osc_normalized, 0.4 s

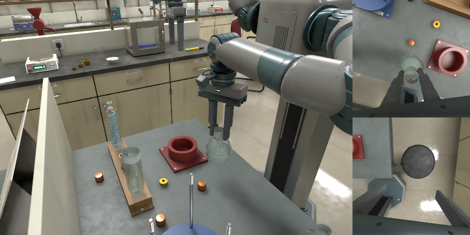R 419 -311 1137, 0 0 -100, 0 -100 0, 128. L 443 224 981, -1 1 -100, 58 -82 -1, 35. Base. Camera 727 760 1381, -23 -84 -50, -96 28 -3

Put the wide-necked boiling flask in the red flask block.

[0.000, -0.003, -0.001, 0.000, 0.000, 0.000, -1.00, 0.288, -0.534, -0.007, 0.002, 0.000, 0.169, 0.66, 0.000, 0.000, 0.000]
